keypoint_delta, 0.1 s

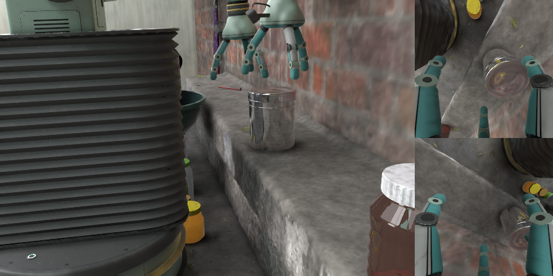R 160 104 887, 0 100 0, -15 0 99, 142, tips 0 -82 147, 71 41 147, -71 41 147. L 92 131 1094, 6 100 1, 36 -3 93, 142, tips 0 82 147, 71 -41 147, -71 -41 147. Camera 742, -1 28 96, 100 4 0

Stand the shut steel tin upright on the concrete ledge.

R500500500500500500500500500 L494499499499501500499501500t500500500i499500501m500500500
